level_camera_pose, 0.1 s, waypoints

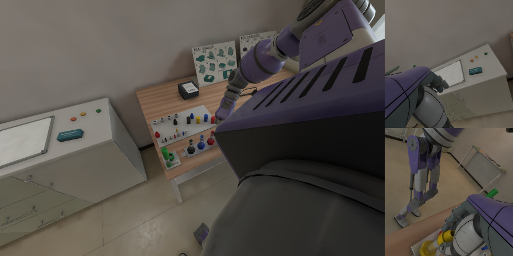R 149 475 408, 0 100 0, -56 0 -83, 17, tips 14 30 125, 24 61 126, 6 62 126, -10 40 65. L -468 131 17, 0 100 0, 71 0 -71, 96, tips 15 12 123, 21 -106 124, 4 -106 125, -13 -107 122. Base. Head -45 50. Camera 576, 0 77 64, 100 0 0
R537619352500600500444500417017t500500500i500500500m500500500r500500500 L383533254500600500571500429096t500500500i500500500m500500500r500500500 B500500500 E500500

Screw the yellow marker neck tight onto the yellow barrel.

R537619352500600500405500468001t504533486i497482493m499485492r500500496 E501500
